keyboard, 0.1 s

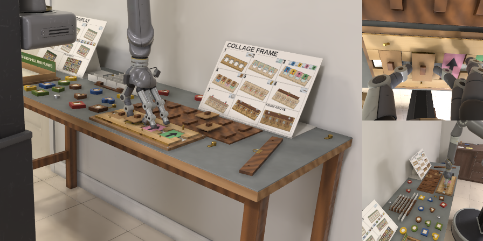R -121 501 1539, 0 100 0, 75 0 -66, 51, tips 0 -38 176, 30 108 169, 0 37 178, -30 108 169. Base. Camera 539, 2 32 95, 100 -6 0

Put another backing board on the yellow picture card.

> f1 x15
